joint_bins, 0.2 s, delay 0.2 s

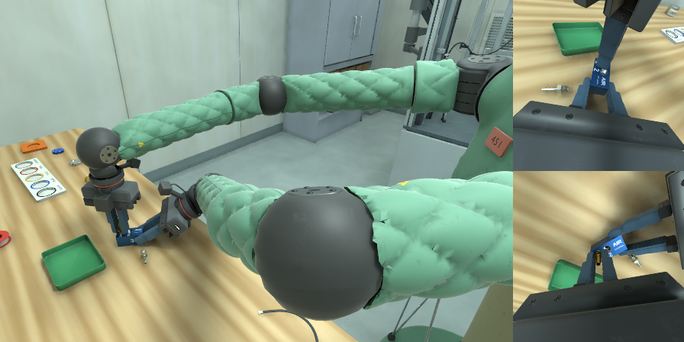R joints 82 23 -84 67 -98 89 145, 978 -97 866, 0 0 -100, -98 19 0, 13. L joints 93 11 -116 90 -152 73 110, 932 -100 839, 86 11 -50, 13 -99 0, 30. Torso joints 610. Camera 693 525 1368, -6 -87 -50, -100 6 1

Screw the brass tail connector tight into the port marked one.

128 128 128 128 128 128 128 0 128 128 128 128 128 128 128 46 128
